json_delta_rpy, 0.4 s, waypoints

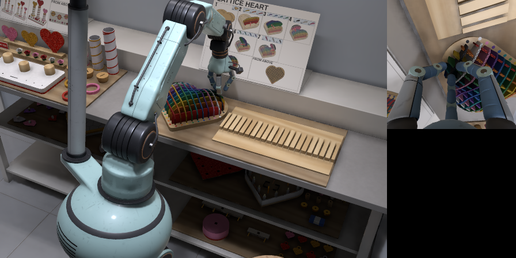R 522 256 876, 5 -2 -100, -94 33 -5, 22, tips 0 -19 147, 16 10 146, -16 9 146. Base. Camera -546 -914 1906, 49 62 -61, 78 -62 0

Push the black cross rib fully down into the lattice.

{"arm": {"position": {"x": 0.1, "y": -0.7, "z": -13.8}, "rotation": {"roll": 0.0, "pitch": -0.1, "yaw": 0.0}, "thumb": {"thumb_x": 0.0, "thumb_y": 0.1, "thumb_z": 0.0}, "index": {"index_x": 0.2, "index_y": 0.0, "index_z": 0.0}, "middle": {"middle_x": -0.2, "middle_y": 0.0, "middle_z": 0.0}}, "base": {"forward": -0.2, "left": -0.1, "turn_left": 0.0}}
